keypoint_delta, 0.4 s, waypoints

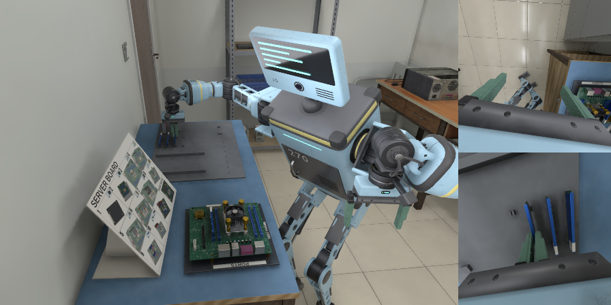R -281 695 1471, 1 100 1, -100 1 -9, 5. L 347 526 603, 1 100 0, -100 1 8, 110. Base. Camera 751, 0 48 88, 100 1 0

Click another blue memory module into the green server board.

R517469472494499499504499499 L500500500 B499500500
